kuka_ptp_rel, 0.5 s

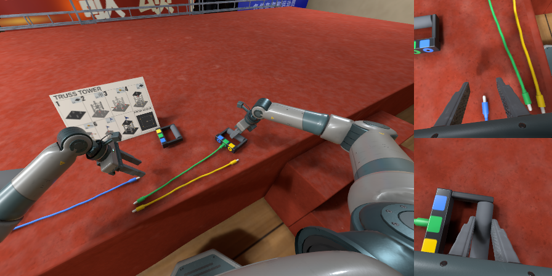R joints 56 58 -68 97 -114 60 13, 676 -364 20, 38 18 -91, 43 -90 0, 33. L joints 46 40 -47 114 -108 86 -21, 563 140 76, 10 -42 -90, -98 -21 -1, 56. Torso joints 676. Base. Camera 132 -25 642, 66 -21 -72, -30 -95 0

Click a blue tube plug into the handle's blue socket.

R: GRIP(22.9)
L: PTP_REL {A1 -0.69, A2 2.70, A3 1.00, A4 -0.45, A5 2.25, A6 -0.53, A7 -3.24}
